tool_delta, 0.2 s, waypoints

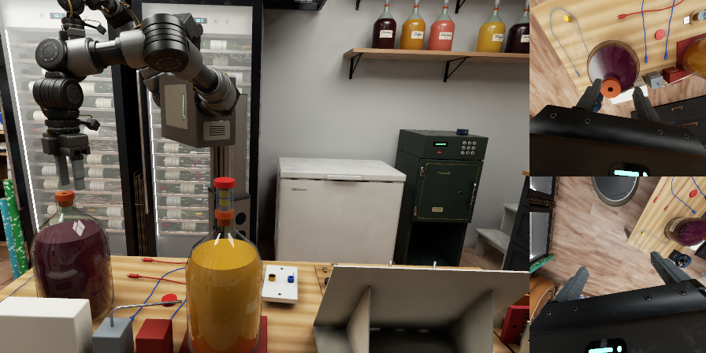R -654 -77 1147, 0 100 0, 62 0 -78, 110. L -464 217 730, 1 100 2, 86 0 -51, 56. Base. Camera 572, 1 25 97, 100 -3 0

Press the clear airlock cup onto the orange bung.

R501501501500500500500 L529529500500500500500 B500500500
